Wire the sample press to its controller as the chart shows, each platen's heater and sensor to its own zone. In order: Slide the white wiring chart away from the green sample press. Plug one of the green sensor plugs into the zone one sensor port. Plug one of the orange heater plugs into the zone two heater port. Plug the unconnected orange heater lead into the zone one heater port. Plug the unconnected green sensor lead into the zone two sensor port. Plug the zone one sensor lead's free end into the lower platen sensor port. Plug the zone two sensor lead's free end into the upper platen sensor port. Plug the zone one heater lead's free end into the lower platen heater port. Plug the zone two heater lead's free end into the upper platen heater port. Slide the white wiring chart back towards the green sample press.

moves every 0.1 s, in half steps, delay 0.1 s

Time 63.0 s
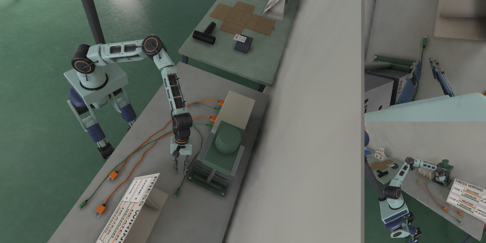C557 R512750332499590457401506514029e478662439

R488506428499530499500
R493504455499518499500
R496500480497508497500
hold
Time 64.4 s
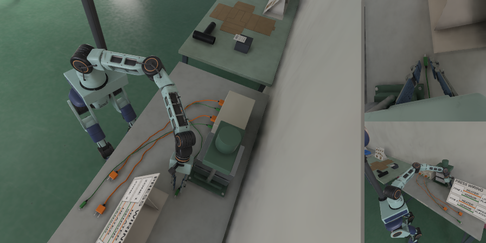C557 R510757319494590457404507528029e478674426

R500528494
R501514499
R500506500
R500500500
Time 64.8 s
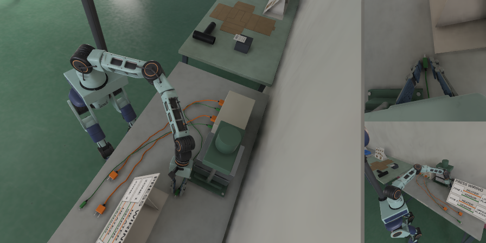C557 R510762318494590456404507528029e478676425

R500500500501500501471
hold
R499500499500500500500
hold
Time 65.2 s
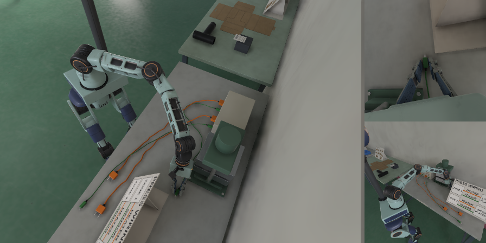C557 R510762318494590457404506528014e478676425

hold
hold
hold
hold
R501488501500488500500
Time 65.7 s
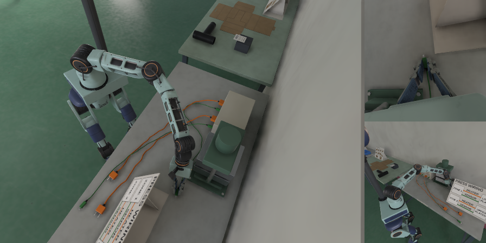C557 R510762318494590457404507528013e478676425

R501474501500476500500
R500460511501464501500e497446521
R501458525500454503500
R503466544500448503500
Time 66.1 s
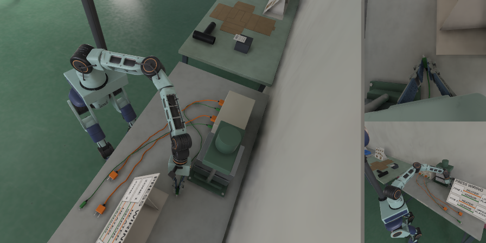C557 R510756320503590457400506507013e477665429

R503478555502448504500
R502486562502448504500
R501488566500446503500
R502486568500446503500
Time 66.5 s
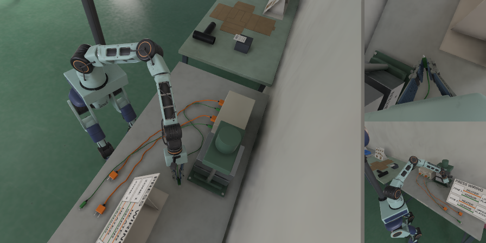C557 R511751332517590460405504468013e471645433

R502486568499446504500e456426494
R504488566500446503500e454434490
R505488565500446503500e453442483
R511488562500446503500e455452480
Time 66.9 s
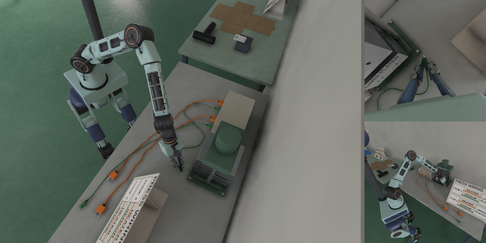C557 R512748346531590468425502433013e461630431

R518490557499448501500e465466481
R530494541500456500500e484486485
R540498521500466500500
R541502503
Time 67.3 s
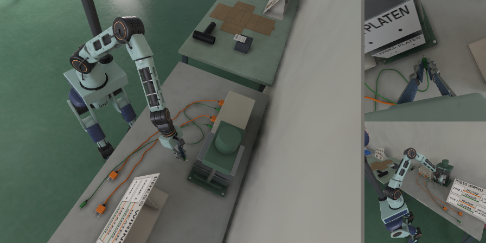C557 R517746357539590480453500412013e457627428

R531504493500494500500
R517502494
hold
hold
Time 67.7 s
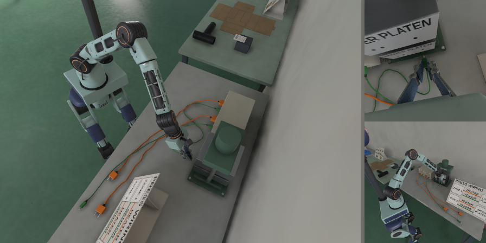C557 R523747356540590482458500409013e459629427

R500500500
hold
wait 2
R507500496
R514500491499502501500
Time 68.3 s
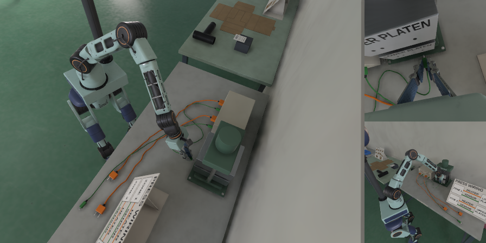C557 R523747356540590482458500409013e459630427

R518500489
R520500494
R519498491499500499500
R518500489
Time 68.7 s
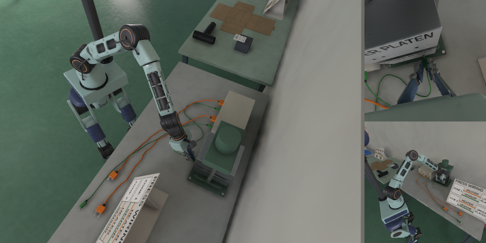C557 R527747354539590481457500410013e462633428

R521498489
R524498486
R522498488
hold
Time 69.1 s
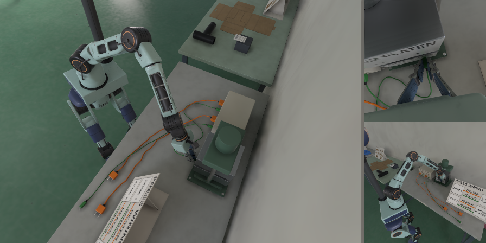C557 R528747353538591482457500410013e463635427

R508498494
R501498499
R499498499
R497498500
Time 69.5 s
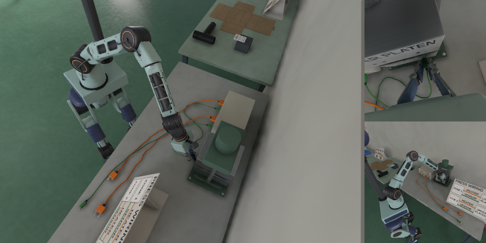C557 R528747353539590481457499410013e462633427

R497498500
hold
hold
R497498500500500500516
hold
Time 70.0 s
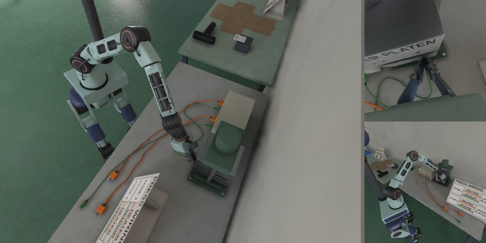C557 R528747353539590481457499410013e462633427

hold
hold
hold
hold
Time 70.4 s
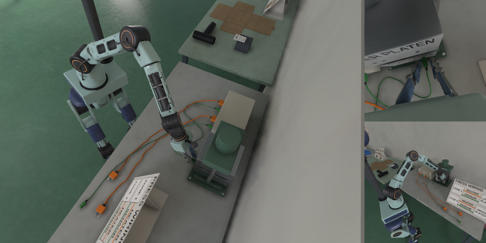C557 R528747353539590481457499410029e462633427

R494488503
R487474505500502500500
R472460504501506499500
R455454499500510500500e475462524
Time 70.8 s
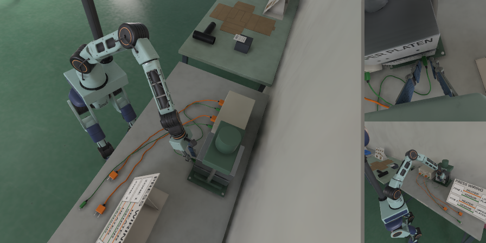C557 R525742354539590480455500411029e459629429

R427464487500522500500e474462525
R404478477501534501500
R390488469501540501500
R384488466501544501500
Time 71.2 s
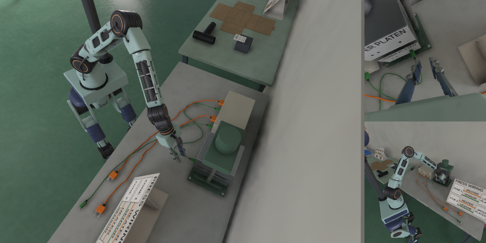C557 R506736350534590472437500423029e452620433

R383488467501544501500e482480516
R383488465500544503500
R386492464500544503500
R385496462501544501500
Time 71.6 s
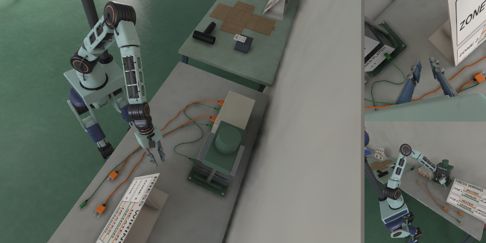C557 R480733342523590463415500447029e448616435

R384502460501544501500
R385506456501546501500e512514490
R389510454500546503500e522524482
R391516453500546503500e523528472
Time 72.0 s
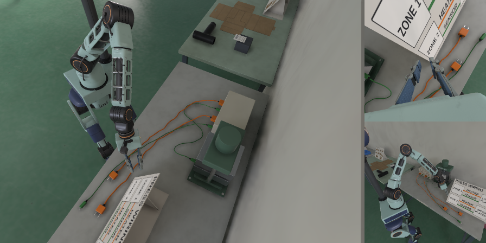C557 R456734333510590458402501478029e449618432

R389522449501546501500e524534460
R393526447500544500500e524542451
R398528446499544501500
R399532444499544501500
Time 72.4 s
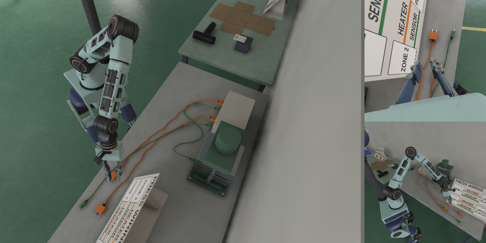C557 R432740322495591458401501512029e453626421

R400538443500544500500
R403542443500544500500
R412538445499540501500e509574432
R423532453499534501500e504568440
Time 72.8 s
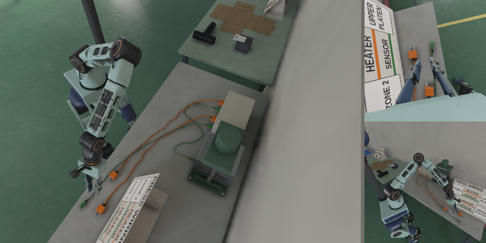C557 R411748310482591462410500543029e455641405

R445524468500524500500e498548458
R467514480500514500500
R486506492
hold
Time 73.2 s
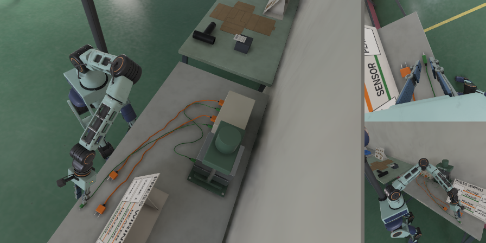C557 R403752305477591465416500554029e454648398

hold
hold
hold
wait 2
R498510493500502500500
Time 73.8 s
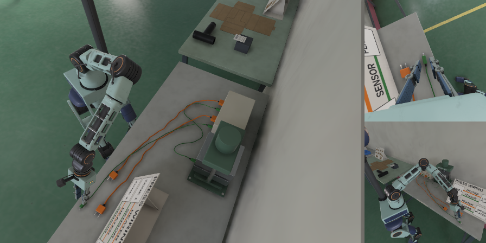C557 R403752305478591465416500554029e455648399

R497522486
R495536485499500501500
R497540486497500500500
R497536492
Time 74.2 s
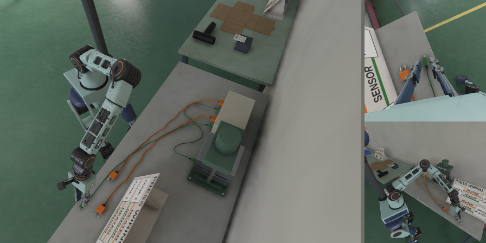C557 R402757302477591465416500555029e454653395

R497528494
R498514496
R500504500
hold
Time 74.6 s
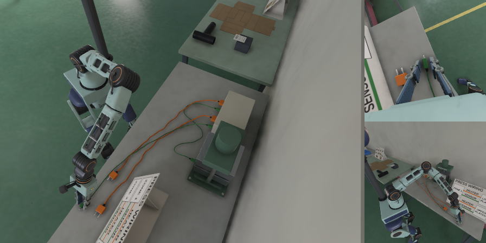C557 R402762301477591464416500555029e453654393

R500500500500500500471
hold
R500500500
hold
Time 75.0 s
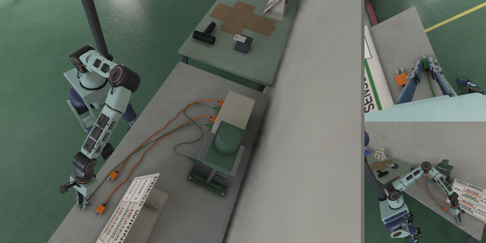C557 R402762301477591464416500555014e453654393

hold
hold
hold
hold
R500486500500494500500
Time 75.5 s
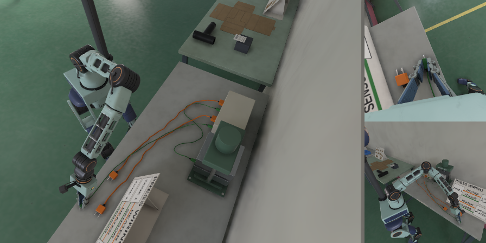C557 R402762301477591464416500555013e453654393

R503470503500488500500
R517454514500478500500e494450524
R536448528500470500500
R564454549501464501500
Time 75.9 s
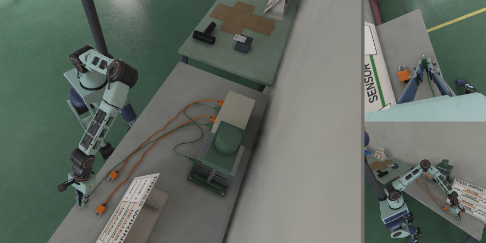C557 R404755303482590461410501544013e451643398

R583464566503460500500
R593468573501456501500e488422571
R596470576503456500500e484428570
R597472574503456500500e480438566
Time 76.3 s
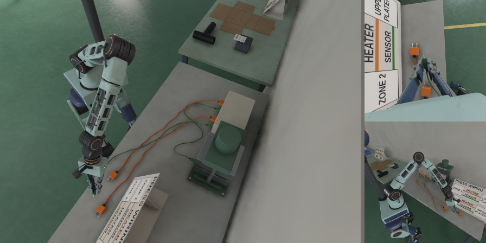C557 R423747317494590457401500514013e448626413

R600472569501456499500e478446562
R601472564501456499500
R606472563503456500500
R605472557501456501500
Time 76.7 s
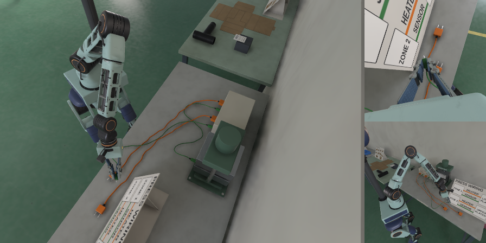C557 R445740332508590458402500481013e444616426

R608474554500456500500
R612474550501454499500e494486536
R614474548501454499500e503492532
R615474547500456500500
